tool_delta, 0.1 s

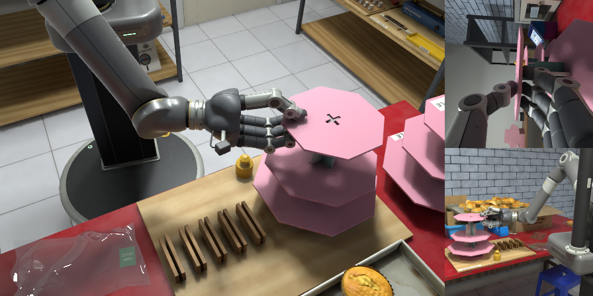R 142 528 564, 100 3 -3, -3 100 0, 0, tips 0 -13 175, 30 10 178, 0 10 178, -30 9 179. Camera 789, 0 74 68, 100 0 0

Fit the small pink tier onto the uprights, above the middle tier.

R499505500497500499500t500520490i500488495m500490496r500488495
